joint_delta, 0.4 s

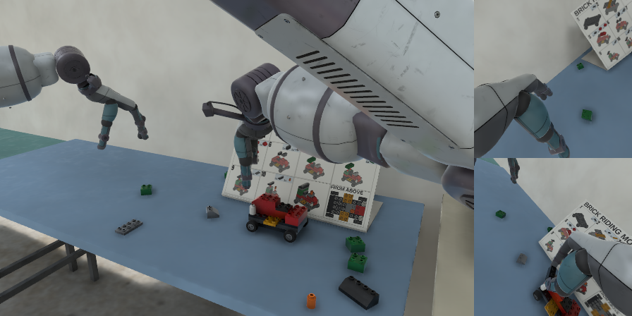R joints 55 43 -67 120 32 -65 40, 561 -34 131, -1 2 -100, 85 53 0, 13, tips 21 35 153, 24 81 155, 9 56 78. L joints 9 58 -4 120 42 -64 24, 558 403 164, 0 1 -100, -99 10 0, 119, tips 21 14 152, 30 -130 154, 6 -130 154. Torso joints 535. Base. Camera -119 -468 447, 79 53 -31, 56 -83 -1

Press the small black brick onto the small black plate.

R440533559498382397719487t503517495i502483495m500500500 L502501500501500498500500t500500500 T499 B500500500
